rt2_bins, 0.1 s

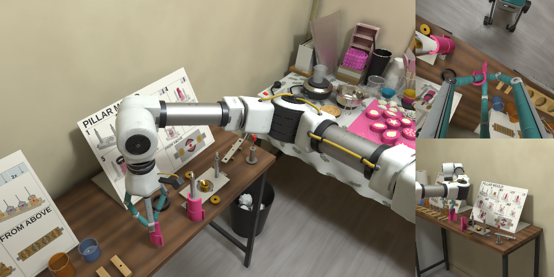R 614 -127 116, 1 3 -100, 28 96 3, 4, tips 0 -8 200, 7 4 200, -7 4 200. Base. Camera 279 223 798, 34 -68 -65, -90 -45 0

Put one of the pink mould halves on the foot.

0 128 125 137 128 128 138 255 128 128 128 128 128 128 128 128 128 128 128 128
